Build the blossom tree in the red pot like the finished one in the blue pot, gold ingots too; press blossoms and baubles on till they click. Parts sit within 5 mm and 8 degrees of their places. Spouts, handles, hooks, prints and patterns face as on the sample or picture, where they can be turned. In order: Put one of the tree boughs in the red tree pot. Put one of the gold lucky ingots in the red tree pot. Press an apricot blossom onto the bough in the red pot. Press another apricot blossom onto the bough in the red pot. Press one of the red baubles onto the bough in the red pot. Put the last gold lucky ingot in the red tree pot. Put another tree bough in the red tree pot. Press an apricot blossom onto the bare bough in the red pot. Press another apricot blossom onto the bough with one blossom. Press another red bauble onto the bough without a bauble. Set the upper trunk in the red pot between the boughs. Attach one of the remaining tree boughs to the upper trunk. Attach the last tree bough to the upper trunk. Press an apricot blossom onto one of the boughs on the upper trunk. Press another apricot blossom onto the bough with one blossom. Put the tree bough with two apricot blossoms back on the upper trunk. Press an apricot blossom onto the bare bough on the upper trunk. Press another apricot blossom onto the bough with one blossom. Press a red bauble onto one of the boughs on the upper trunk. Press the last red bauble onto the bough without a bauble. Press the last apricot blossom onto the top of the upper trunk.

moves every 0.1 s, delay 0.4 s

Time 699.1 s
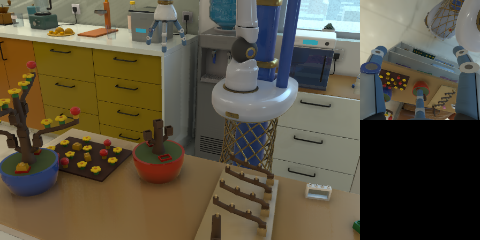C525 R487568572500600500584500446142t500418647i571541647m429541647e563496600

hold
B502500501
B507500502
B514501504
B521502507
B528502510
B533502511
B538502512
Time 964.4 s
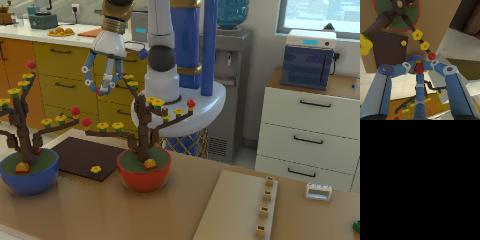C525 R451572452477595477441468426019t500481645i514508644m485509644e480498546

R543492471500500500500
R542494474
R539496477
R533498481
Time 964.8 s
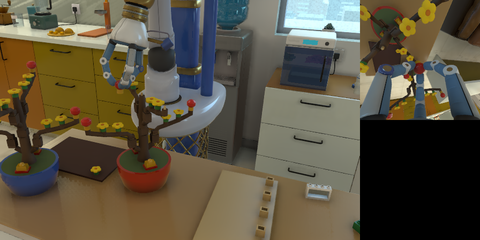C525 R467563438476595478442468425019t500481645i514508644m485509644e483502534

R526500486
R515503492
R505504497
R501503499
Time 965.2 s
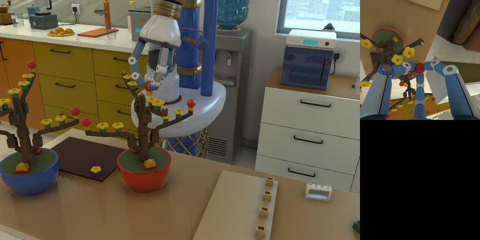C525 R485560427476595478441468425019t500481645i514508644m485509644e489509521

R500501500
hold
hold
hold
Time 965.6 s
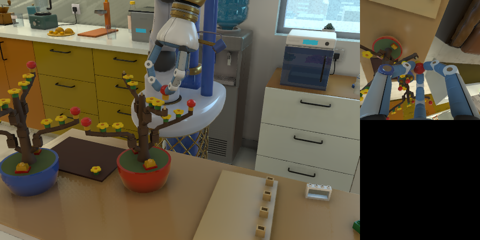C525 R493561423476595478441468426019t500481645i514508644m485509644e492513516

hold
R499504498504500498500
R498508497507499497500
R497509497506499498500
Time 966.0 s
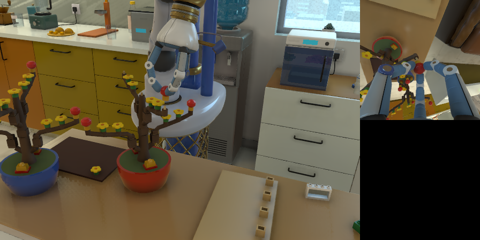C525 R493561423476595478442468426019t500481645i514508644m485509644e492513516

R498506499503500499500
R499506500
R500507500
R501508500
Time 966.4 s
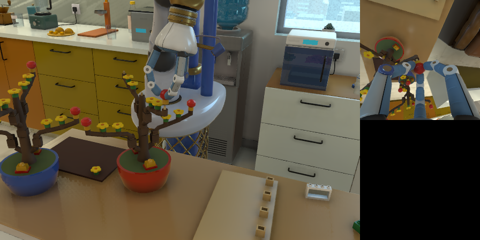C525 R492564422479596484441474423019t500481645i514508644m485509644e492516512

R501508499
R501508498
R500508498
R500507499
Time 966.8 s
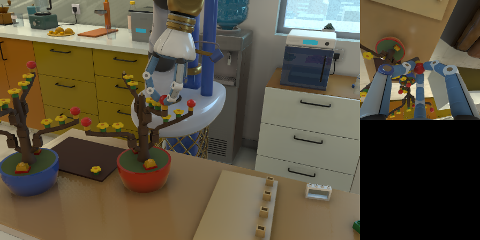C525 R492567422479597485441476423019t500481645i514508644m485509644e491517511

R500507499
hold
hold
R499501499
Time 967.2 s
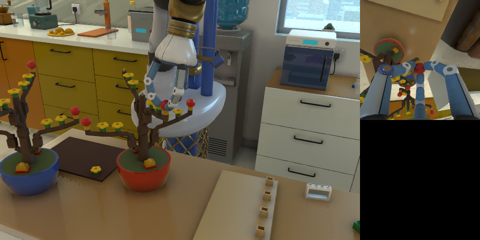C525 R493570421479597485441476423019t500481645i514508644m486509644e492518510

R499496499
hold
R500498500
hold
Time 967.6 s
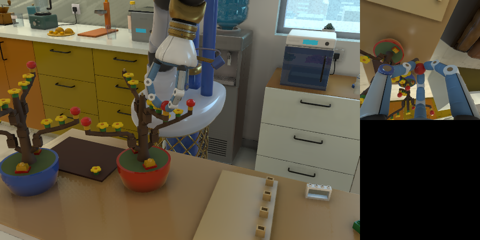C525 R493570421479597485441475423019t500481644i515509644m486510644e492518510

hold
Rt500517491i479487486m520487486
Rt500506497i492495496m507495496
Rt500499500i501500500m500500501
Rt500499500i501501500m499501500
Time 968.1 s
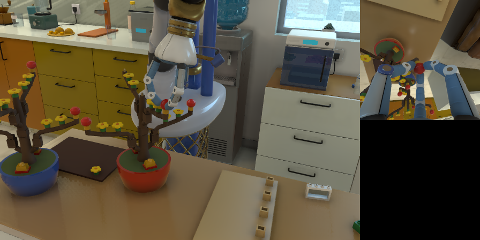C525 R492569421479597485441476423019t500480645i515508644m486509644e492518510

Rt500499500i501501500m499501500
R500500500t500499500i501501500m499501500
Rt500494500i506504500m494503500
Rt500491501i509505501m490505501
Ri508505501
Rt500496501m494503501
Ri503502501
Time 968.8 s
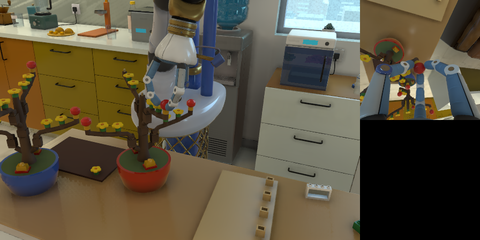C525 R493569421479597485441476423025t500477645i517510645m483510645e492518510

hold
Rm499500501
hold
R500499500
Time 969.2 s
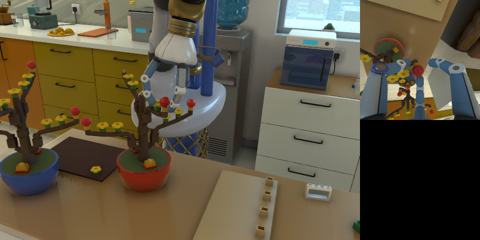C525 R493569421479597485441476423043t500469646i525514646m474515646e492518510

R501495501
R502489502
R503480504500498499500
R502474507500496498500
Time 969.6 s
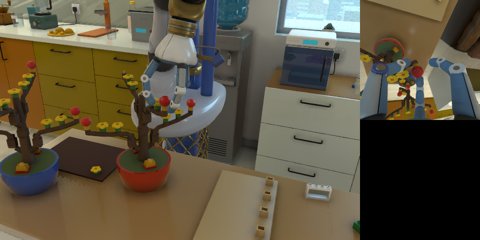C525 R493569421479597485441476423046t500469646i526515647m473515647e492518510

R495474513500494496500
R485480519501492495500
R473492525500489494500
R465503529500487493500
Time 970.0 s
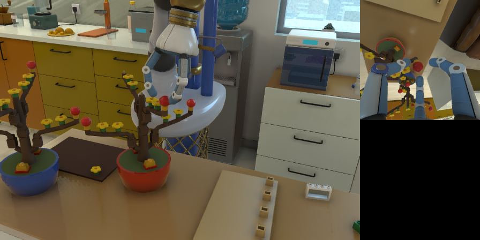C525 R494563422481597485442476422046t500469646i526515647m473515647e492518510

R460510533499486493500
R459515532499486493500
R460519532499487492500
R461521531498488492500
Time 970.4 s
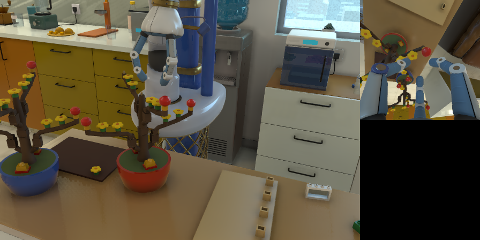C525 R485557431491598483452480414046t500469646i526515647m473515647e486510519

R462522531498489493500
R462522531498490493500
R463523531498491494500
R464524533497492494500
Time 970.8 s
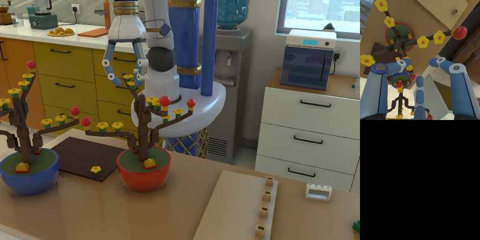C525 R468564444506598480468483407046t500469646i526515647m473515647e477502536

R466525534497492494500
R467525535498493494500
R468526536498494495500
R469525536498495495500
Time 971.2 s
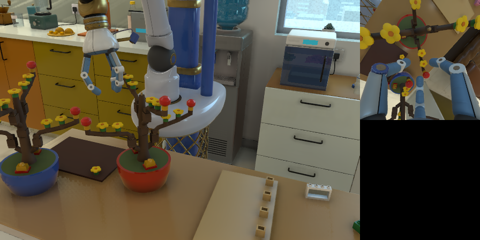C525 R452574458519596478480482404046t500469646i526515647m473515647e473499545

R470526535498495496500
R470528535498495496500
R469529534498496496500
R469529532499497496500
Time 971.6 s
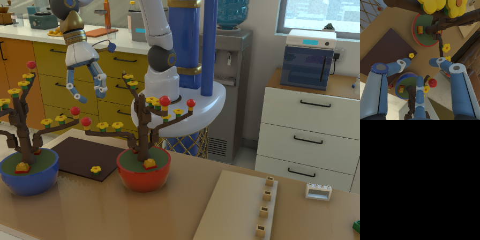C525 R438585473530592476488479403046t500469646i526515647m473515647e468499548

R467531528499498497500
R465532523499498497500
R461532514499498497500e458523493
R459532505499498498500
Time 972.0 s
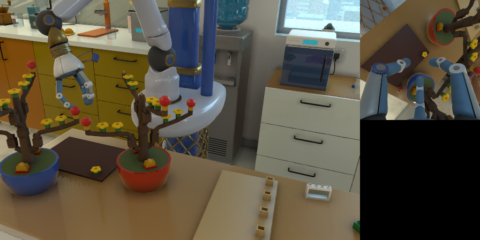C525 R425597488537589475492476403046t500469646i526515647m473515647e460501547

R457531496499498498500
R457528488499499498500
R456525482499499498500
R457521479499500499500
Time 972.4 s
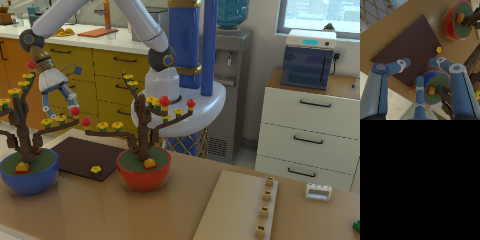C525 R409611496543587475494475403046t500469646i526515647m473515647e444509544

R460519476499500499500
R463517476
R469513479499500500500
R477509483
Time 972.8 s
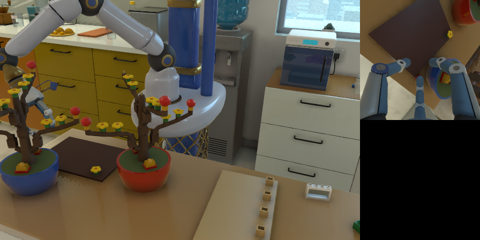C525 R390623490548584475496474404046t500469646i526515647m473515647e426526538

R488507489
R497506493499501500500
hold
hold
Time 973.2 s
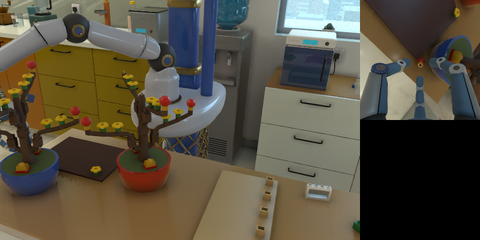C525 R376630481549583475496473404046t500469646i526515647m473515647e414547532

hold
hold
hold
R504503500500501500500t500505500i496497500m505498500
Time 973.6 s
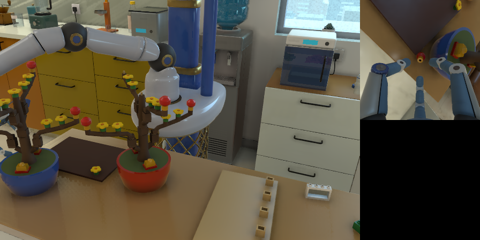C525 R374632479549583474495473404046t500469646i526515647m473515647e412554531

R507506499501503501500t500510500
R507507499i496497500m505497500
R506507498t500504500i495498500m505497500
R505508498500501500500t500502500i495498500m505497500
R505508497t500502499i496498498m504498498
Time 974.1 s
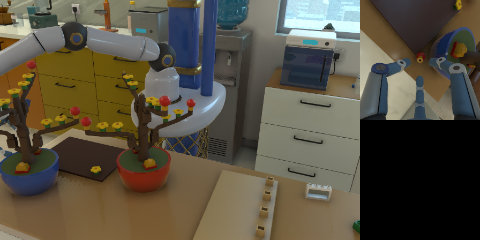C525 R374632479549583474495472404046t500469646i526515647m473515647e412553531

R505507497t500509497i490494495m510494495
R504507497t500501500i498499499m503499499
R503506498t500503499i494497498m506496498
R503504499t500496502i504502503m496502503
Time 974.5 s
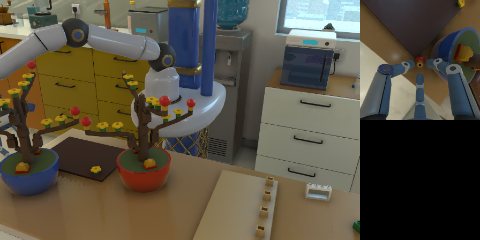C525 R377635478548584473493473404031t500478646i521512647m479512647e414551530

R502502499m496502502
hold
hold
Rt500499500
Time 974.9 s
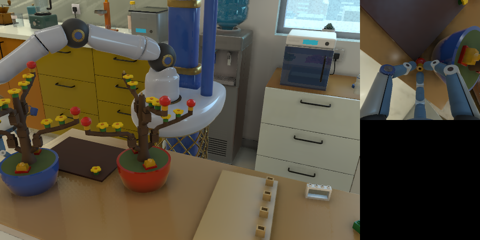C525 R379639477547584473492473404018t500482645i515509644m486508644e414551529

Rt500502500i498499500m502499500
Rt500505500i496498500m504498500
hold
Rt500505500i496498500m504498500
Rt500504500i496497500m504498500
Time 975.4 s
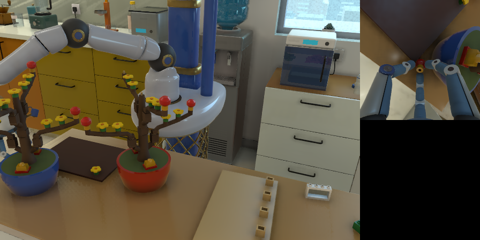C525 R379639477547584473492473404025t500480646i518510647m482510646e414551529

Rt500503499i496498498m503498498
Rt500509495i488493493m512493493
Rt500514492i482490488m517490489
Rt500512493i484491490m515491491
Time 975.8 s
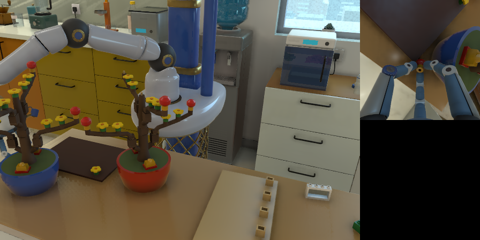C525 R379639477547584473492473404016t500484646i514508647m486508646e414551529

Rt500510495i486492492m513493493
Rt500510495i485491491m514492492
Rm515492492
Rt500511495
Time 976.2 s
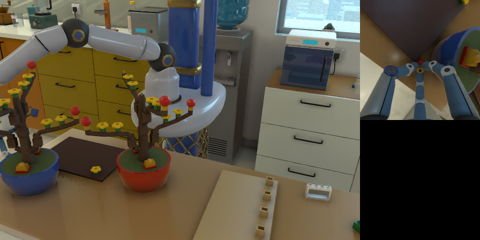C525 R379639477547584473492473404010t500488645i512507646m489506645e414551529

hold
R500499501
R500496503
R501492506t500510495i486492492m513493492
